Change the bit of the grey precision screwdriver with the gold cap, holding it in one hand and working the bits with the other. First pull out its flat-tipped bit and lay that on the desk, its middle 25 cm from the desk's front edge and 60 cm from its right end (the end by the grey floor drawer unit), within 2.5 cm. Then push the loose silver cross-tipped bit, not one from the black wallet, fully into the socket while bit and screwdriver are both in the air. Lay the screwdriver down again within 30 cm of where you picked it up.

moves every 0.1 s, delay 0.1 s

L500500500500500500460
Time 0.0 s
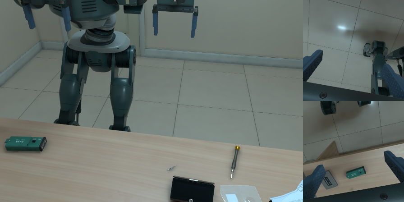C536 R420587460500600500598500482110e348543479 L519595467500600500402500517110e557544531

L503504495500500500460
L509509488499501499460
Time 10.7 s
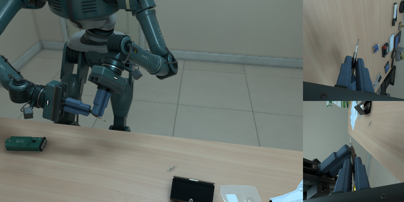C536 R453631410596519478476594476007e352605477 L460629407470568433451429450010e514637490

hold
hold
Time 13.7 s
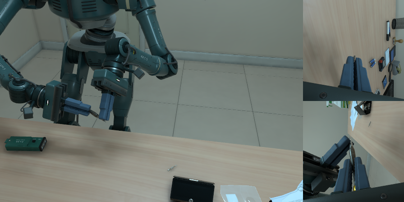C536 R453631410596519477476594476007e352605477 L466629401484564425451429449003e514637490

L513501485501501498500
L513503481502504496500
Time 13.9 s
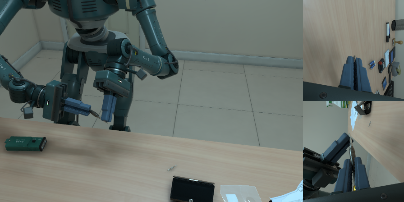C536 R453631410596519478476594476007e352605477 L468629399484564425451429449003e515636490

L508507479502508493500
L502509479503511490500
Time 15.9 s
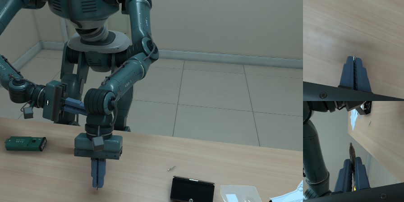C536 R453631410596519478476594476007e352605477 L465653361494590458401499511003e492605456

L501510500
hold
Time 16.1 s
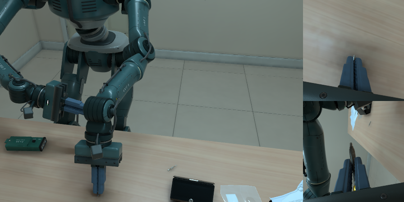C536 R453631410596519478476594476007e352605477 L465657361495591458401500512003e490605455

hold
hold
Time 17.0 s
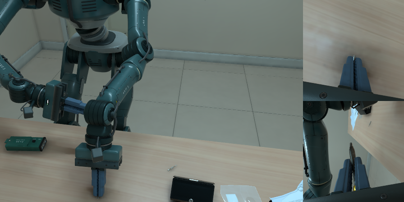C536 R453630411596519478476594476007e352605477 L465659360495590458401500512003e489606456

L501500500
hold
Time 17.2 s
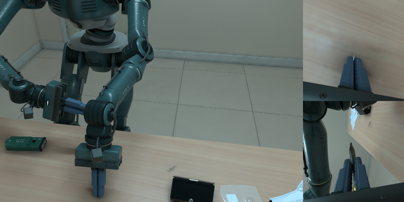C536 R453631410596519478476594476007e352605477 L465659360495591458401500512003e489606456

hold
hold
L500500500500500500513
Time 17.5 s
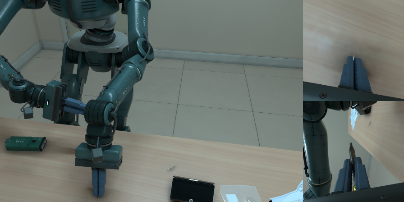C536 R453631410596519478476594476007e352605477 L465659361495591458401500512003e490606456

hold
hold
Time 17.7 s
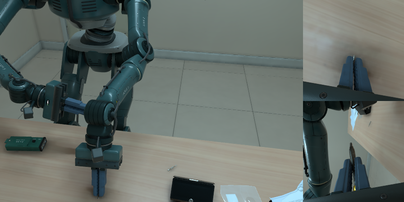C536 R453631410596519478476594476007e352605477 L465659361495591458401500512009e490606456

hold
L500498500
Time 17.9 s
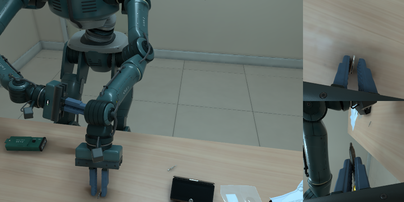C536 R453631410596519478476594476007e352605477 L465659361495591458401500512016e490606456

L500492500
L502482501500498500500
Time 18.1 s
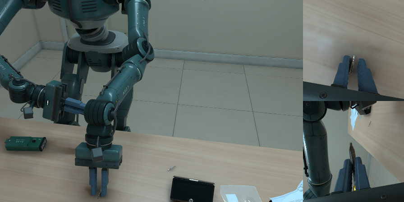C536 R453631410596519478476594476007e352605477 L465659361495591458401500512016e490606456

L506470502501493501500
L512468505502486503500
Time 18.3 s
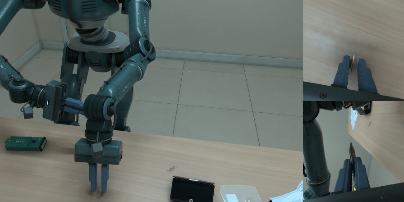C536 R453631410596519478476594476007e352605477 L466654361496591458400500509016e491606456

L518480507502478505500
L522495510503474505500
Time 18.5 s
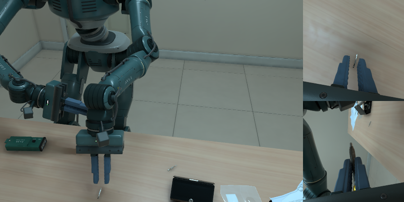C536 R453631411596519478476594476007e352605477 L469647362498591459400496497016e494604455

L523500510504473505500
L523499510503473506500
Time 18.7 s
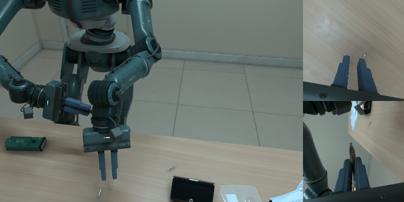C536 R453631410596519478476594476007e352605477 L474647364503592461403493476016e496605456

L523500511503473506500
L522500511503473505500
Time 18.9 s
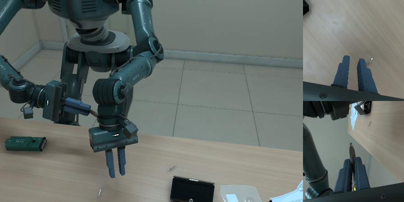C536 R453631410596519478476594476007e352605477 L479646366506593464410489457016e498606457

L521499510504473505500
L522500511504472505500
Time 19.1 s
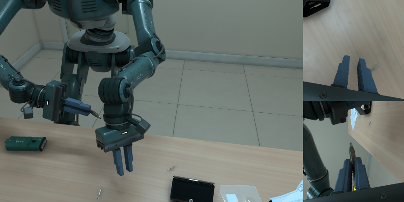C536 R453631410596519478476594476007e352605477 L483646369509594468422487439016e499607457

L522500511503473505500
L522500511503473505500
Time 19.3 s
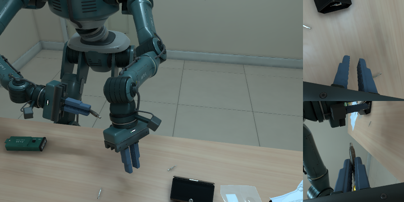C536 R453631410596519478476594476007e352605477 L488646371511596473437486424016e500607457

L522499511503473506500
L521499511503473506500
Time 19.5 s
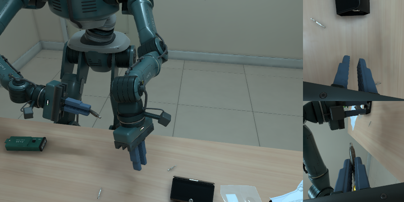C536 R453631410596519478476594476007e352605477 L493646373512597478454486412016e502607458

L521500511503473505500
L521500511504473505500e508495500
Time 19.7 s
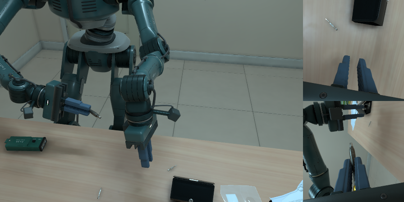C536 R453631410596519478476594476007e352605477 L498646376511598482474486405016e503607458

L520499510504473505500
L520499510503473505500
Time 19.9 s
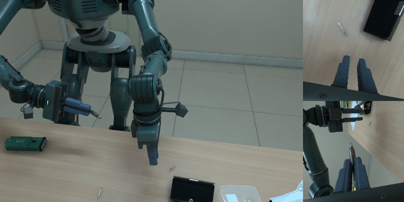C536 R453631410596519478476594476007e352605477 L503646378510599488494488401016e505606458

L520499511503473506500
L521500511503473506500
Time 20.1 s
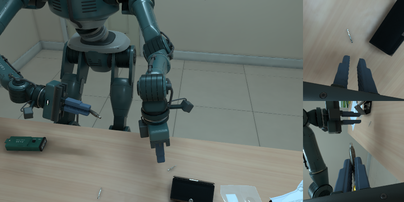C536 R453631410596519478476594476007e352605477 L507646380508599492515491402016e506605458

L520500510503474505500
L518505509503476504500
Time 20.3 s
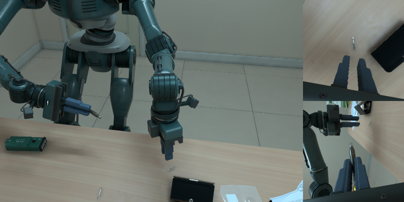C536 R453631410596519478476594476007e352605477 L512646382505600496535494406016e508605459

L515515508503480504500
L510522506502486503500
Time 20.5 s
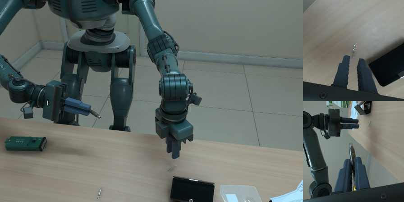C536 R453631411596519478476594476007e352605477 L515647384502600499551498414016e509604459

L505521503501493501500
L501515500
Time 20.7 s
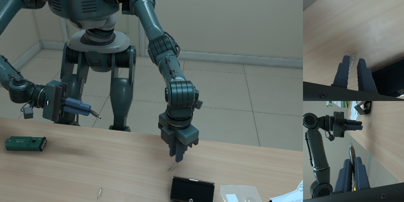C536 R453631410596519478476594476007e352605477 L517653385500600500559500419016e510605459

L499508500
L500502500
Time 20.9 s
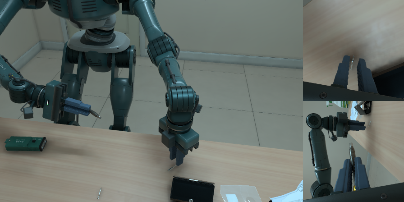C536 R453631410596519478476594476007e352605477 L517655385500600500559500419016e509606459

hold
hold
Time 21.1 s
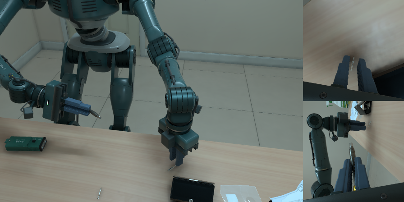C536 R453631410596519478476594476007e352605477 L517656385500600500559500419016e509606460

L499501500
L499503499500499500500
L498505499
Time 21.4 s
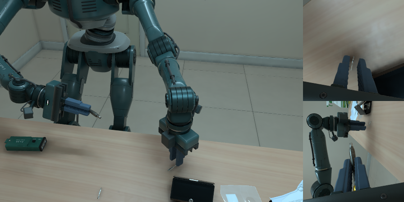C536 R453631410596519478476594476007e352605477 L517656385500600500559500419016e509606460

L498505498500499500500
L498505499500499500500
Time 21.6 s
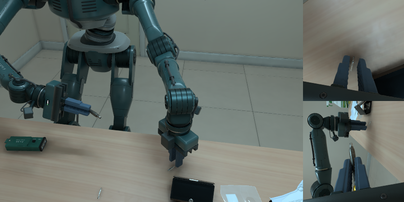C536 R453631410596519478476594476007e352605477 L517657385500600500560500420016e509606459

L498504499500499500500
L499506499500499500500
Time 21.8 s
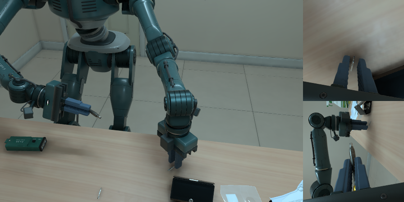C536 R453631410596519478476594476007e352605477 L517658385500600500560500420016e508606459

L499506499
L500505500
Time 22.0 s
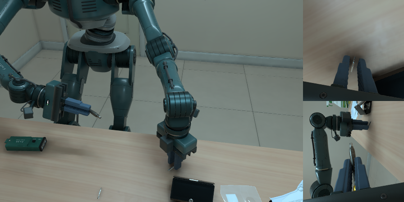C536 R453631410596519478476594476007e352605477 L516659384500600500561500421016e508606459

L500506501
L500506500
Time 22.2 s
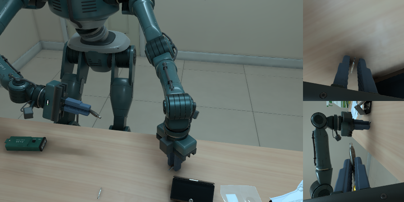C536 R453631410596519478476594476007e352605477 L516660384500600500561500421016e507606459

L500500500
hold
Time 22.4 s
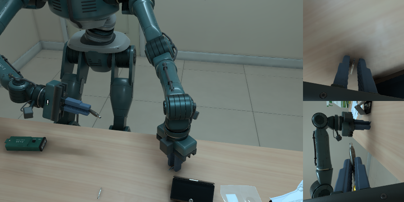C536 R453630411596519478476594476007e352605477 L516660384500600500561500421016e507606459

hold
hold
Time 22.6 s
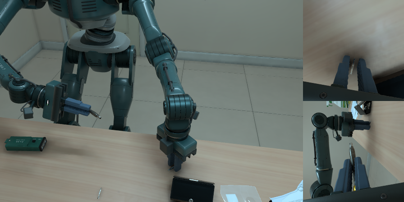C536 R453631410596519478476594476007e352605477 L516660384500600500561500421016e507606459

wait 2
L499500500500500500484
hold
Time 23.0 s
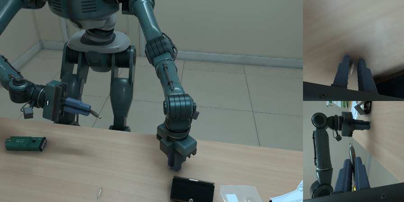C536 R453631410596519478476594476007e352605477 L516660384500600500561500421016e507606459

hold
hold
